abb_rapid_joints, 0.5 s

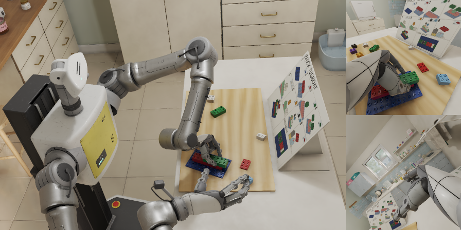R joints 40 59 -6 107 -99 39 -105, 634 -179 343, 23 96 -14, 97 -21 15, 104, tips 9 -10 133, 25 112 135, 7 113 135, -11 113 131. L joints 107 39 -101 119 -109 99 10, 537 114 57, 51 -10 -85, -19 -98 0, 20, tips 14 -24 134, 17 -73 135, 7 -49 68, -11 -47 61. Torso joints 600. Camera 790 -843 1216, -29 68 -68, 95 29 -11
T_ROB_R: MoveAbsJ [40.2,59.2,-5.7,107.5,-98.6,39.5,-104.5], vmax, fine, tool0;
T_ROB_R: g_MoveTo 103.7;
T_ROB_R: Set_thumb [8.8,-10.0,133.1];
T_ROB_R: Set_index [24.9,112.3,134.9];
T_ROB_R: Set_middle [6.5,112.7,135.3];
T_ROB_R: Set_ring [-11.4,113.1,131.3];
T_ROB_L: MoveAbsJ [106.8,38.6,-100.7,118.5,-108.7,99.3,9.9], vmax, fine, tool0;
T_ROB_L: g_MoveTo 20.3;
T_ROB_L: Set_thumb [14.3,-24.2,133.9];
T_ROB_L: Set_index [16.8,-72.6,135.2];
T_ROB_L: Set_middle [7.5,-48.6,68.0];
T_ROB_L: Set_ring [-10.8,-46.7,60.6];
Set_torso [600.1];

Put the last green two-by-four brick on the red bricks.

T_ROB_R: MoveAbsJ [40.2,59.1,-5.8,107.4,-98.6,39.5,-104.6], vmax, fine, tool0;
T_ROB_L: MoveAbsJ [112.1,45.1,-105.1,121.1,-100.0,99.8,15.6], vmax, fine, tool0;
T_ROB_L: g_MoveTo 33.9;
T_ROB_L: Set_thumb [13.2,-15.9,133.9];
T_ROB_L: Set_index [16.8,-85.1,135.2];
T_ROB_L: Set_middle [6.7,-46.7,79.5];
T_ROB_L: Set_ring [-10.7,-43.3,70.7];
